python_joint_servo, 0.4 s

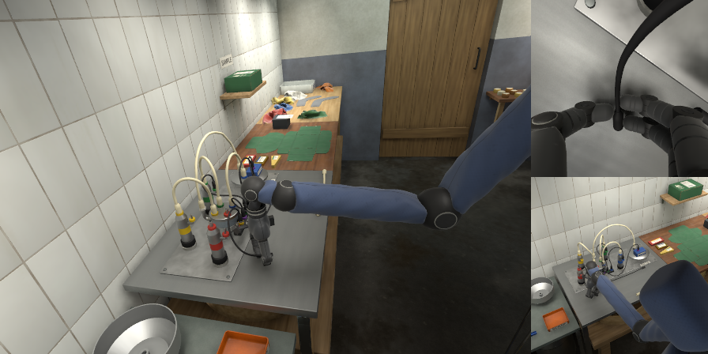R joints 28 8 12 76 5 -103 64, 861 -455 10, 1 0 -100, 12 -99 0, 9, tips 0 -19 159, 15 9 160, -15 16 160. Torso joints 939. Base. Camera 883 288 701, -8 -88 -47, -98 15 -12
arm.servo_j([0.483, 0.136, 0.214, 1.318, 0.095, -1.804, 1.109])
arm.gripper.move(0.009)
arm.move_thumb(0.000, -0.019, 0.159)
arm.move_index(0.015, 0.009, 0.160)
arm.move_middle(-0.015, 0.016, 0.160)
torso.move(0.939)
base.move(0.000, 0.000, 0.000)

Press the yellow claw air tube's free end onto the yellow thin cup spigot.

arm.gripper.move(0.000)
arm.move_thumb(0.000, -0.012, 0.156)
arm.move_index(0.015, 0.004, 0.158)
arm.move_middle(-0.015, 0.011, 0.158)
